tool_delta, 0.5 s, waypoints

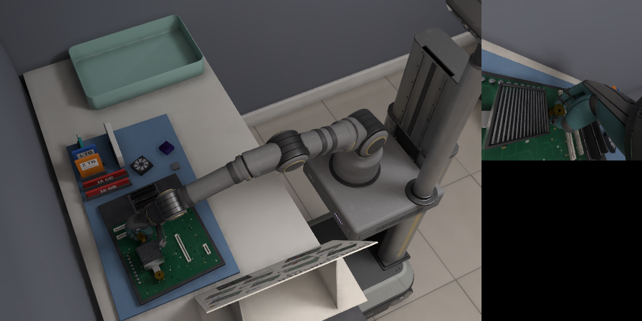R -297 1337 704, 0 100 0, -97 1 24, 16, tips 12 24 104, 20 53 105, 5 52 105. Base. Camera 1398, -2 81 58, 100 2 0

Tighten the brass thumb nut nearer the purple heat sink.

R500500500500500501503t500498500i500503500m500502501 B500500500
